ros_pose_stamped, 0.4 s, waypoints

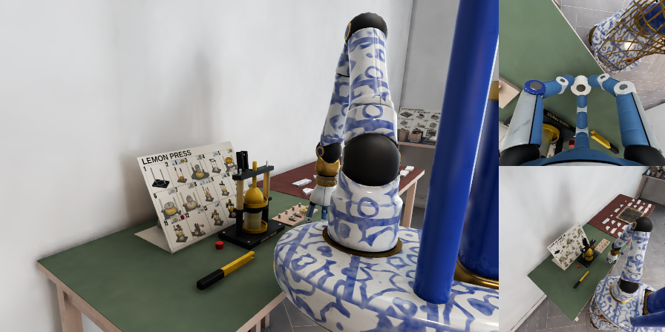R 190 -281 53, 0 0 -100, -11 99 0, 26, tips 0 -22 146, 17 9 146, -19 11 146. Base. Camera 24 691 493, 38 -89 -24, -92 -40 2
pose: {position: {x: 0.1898, y: -0.2810, z: 0.0526}, orientation: {x: -0.055, y: 0.998, z: 0.000, w: 0.000}}
gripper: {position: 0.0257}
thumb: {thumb_x: 0.0000, thumb_y: -0.0217, thumb_z: 0.1460}
index: {index_x: 0.0168, index_y: 0.0092, index_z: 0.1459}
middle: {middle_x: -0.0187, middle_y: 0.0111, middle_z: 0.1458}
base: {forward: 0.0000, left: 0.0000, turn_left: 0.000}

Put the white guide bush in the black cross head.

pose: {position: {x: 0.2042, y: -0.2792, z: 0.1636}, orientation: {x: -0.059, y: 0.998, z: -0.002, w: 0.000}}
gripper: {position: 0.0110}
thumb: {thumb_x: 0.0000, thumb_y: -0.0122, thumb_z: 0.1418}
index: {index_x: 0.0037, index_y: 0.0017, index_z: 0.1387}
middle: {middle_x: -0.0059, middle_y: 0.0041, middle_z: 0.1400}
base: {forward: 0.0000, left: 0.0001, turn_left: 0.000}
